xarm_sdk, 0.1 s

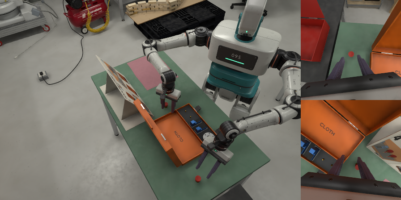R 450 -236 66, 0 0 -100, 3 -100 0, 52. L 693 93 73, 44 -11 -89, -23 -97 1, 52. Base. Camera 1128 135 1087, -51 -37 -77, -53 84 -5
right.set_servo_cartesian([450.0, -236.4, 66.5, -179.9, 0.0, 1.6])
right.set_gripper_position(348)
left.set_servo_cartesian([692.9, 93.0, 73.1, 179.6, -26.9, -13.3])
left.set_gripper_position(345)
base.move(0.0, 0.0, 0.0)

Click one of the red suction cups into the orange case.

right.set_servo_cartesian([450.0, -236.2, 66.7, -179.8, 0.0, 1.5])
left.set_servo_cartesian([695.2, 93.4, 68.5, 179.6, -26.9, -13.3])
